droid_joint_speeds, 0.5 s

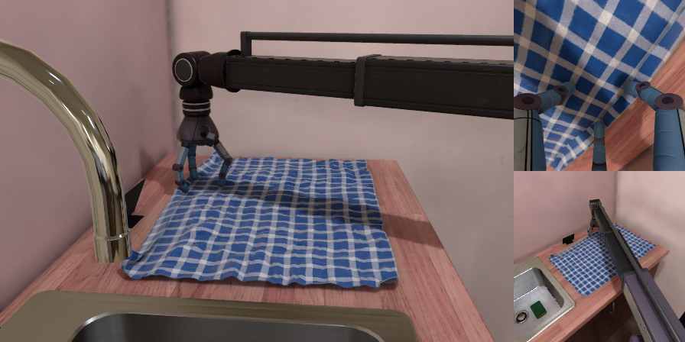R joints 75 249 249 0 -90 -26, 298 -906 17, 0 0 -100, 66 -75 0, 78, tips 0 -47 146, 41 23 146, -41 23 147. Torso joints 693. Camera 896 -37 369, -63 -71 -30, -75 66 -1

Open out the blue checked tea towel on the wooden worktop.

[0.00, 0.000, 0.000, 0.00, 0.00, 0.00, 0.45, 0.000, 0.000, 0.000, 0.000, 0.000, 0.000, 0.000, 0.000, 0.000, 0.000]
